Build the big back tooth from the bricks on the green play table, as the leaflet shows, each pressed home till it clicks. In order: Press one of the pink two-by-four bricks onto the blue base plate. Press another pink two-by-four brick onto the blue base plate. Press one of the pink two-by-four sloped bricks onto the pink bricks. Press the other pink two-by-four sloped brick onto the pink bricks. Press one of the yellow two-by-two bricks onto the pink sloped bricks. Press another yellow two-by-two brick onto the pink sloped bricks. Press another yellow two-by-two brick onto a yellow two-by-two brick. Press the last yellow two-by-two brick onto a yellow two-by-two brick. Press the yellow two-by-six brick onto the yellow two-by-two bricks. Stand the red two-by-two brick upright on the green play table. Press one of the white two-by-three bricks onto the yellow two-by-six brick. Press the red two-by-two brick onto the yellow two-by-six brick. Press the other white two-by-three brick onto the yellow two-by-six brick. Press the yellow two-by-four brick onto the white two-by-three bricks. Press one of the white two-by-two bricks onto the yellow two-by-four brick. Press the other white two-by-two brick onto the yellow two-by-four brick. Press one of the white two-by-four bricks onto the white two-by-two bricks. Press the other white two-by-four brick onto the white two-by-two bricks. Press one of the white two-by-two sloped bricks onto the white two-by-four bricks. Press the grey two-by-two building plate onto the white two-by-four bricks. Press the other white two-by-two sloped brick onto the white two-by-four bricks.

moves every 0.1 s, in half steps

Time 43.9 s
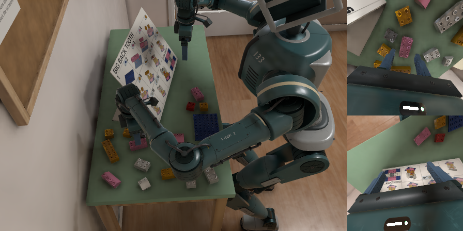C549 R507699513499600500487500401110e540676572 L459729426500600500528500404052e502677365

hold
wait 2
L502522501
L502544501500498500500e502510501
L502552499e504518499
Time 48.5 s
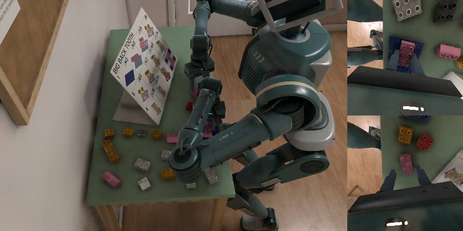C549 R518729490500600500410500457052e530675563 L525736439500600500400500499031e503683366

L500514500
L500512500
L500512500
L501518498
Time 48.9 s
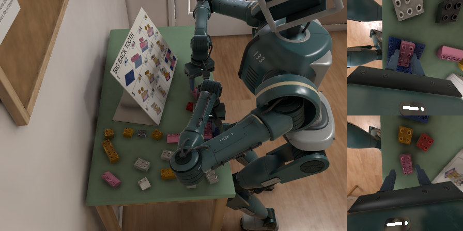C549 R519729490500600500410500457052e530675563 L525737439500600501400500499031e504683366

L501524498
L501526498498500499500
L501528498
L501530498
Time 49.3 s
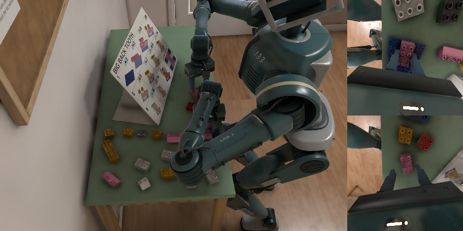C549 R519729490500600500410500457052e530675563 L525738439500600501400500499031e504684366

hold
hold
hold
R496508501498504499500 L501520498
R491516502498506499500 L501512498
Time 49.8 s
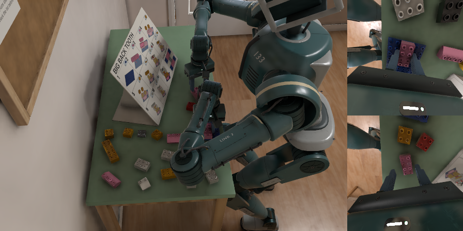C549 R519730490500600500410500457052e531676564 L525738439500600501400500499031e504684366

R491526502501506498500 L500506500
R492532500500506500500 L500502500500500500521
R496536501
R499534502500500500468 L500500500
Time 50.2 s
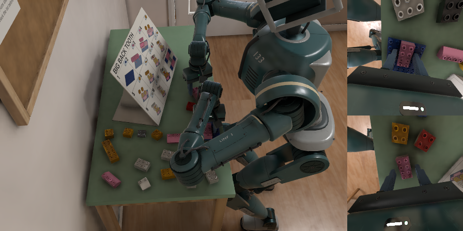C549 R517737490500600500408500461050e531679564 L525739439500600501400500499047e504684366

R500524500
R501514498
hold
R500502500
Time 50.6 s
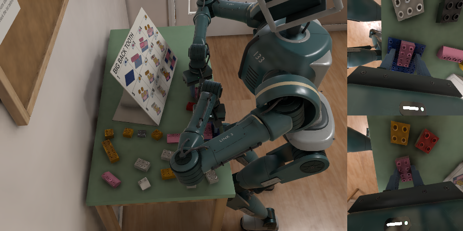C549 R517739490500600500408500460031e532681563 L525738439500600501400500499052e504684366

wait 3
L498488499
R500500500 L495474497
R500490500 L476454488500502500500
R502472494500502500500 L457442476501506498500
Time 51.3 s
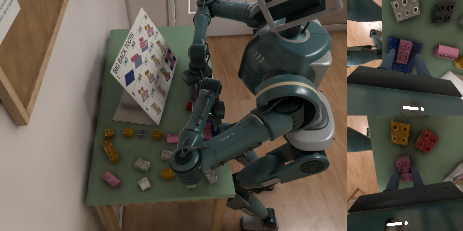C549 R517739490500600500408500460031e532680563 L523733437500600501400500499052e504681365

R505448474500508500500 L428442460500514500500
R509434449500514500500e455470457 L408454447500522500500
R517438418500526500500 L394466439498528499500
R523452394502536501500 L390474438498530499532
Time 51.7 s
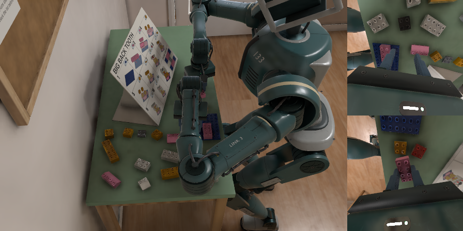C549 R518728483500600500405500468031e523675555 L508724429500600501401500511052e509672352

R525472387502540501500 L390480438500532500500
R522490392500538500500 L388484438499532502500
R518512416498526499500 L390490438499532502500
R514530440498514499500 L388492438499532502500e506486491
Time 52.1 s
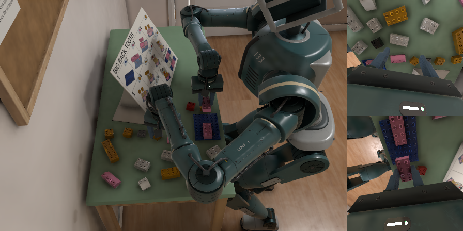C549 R524724459500600501400500495031e512676532 L482720415500600501407500535083e514670346

R506532469 L390494438498532501500
R503526488 L390496438498532501500
R500518500 L390504440499530502500
R499510502 L390508440499528502500
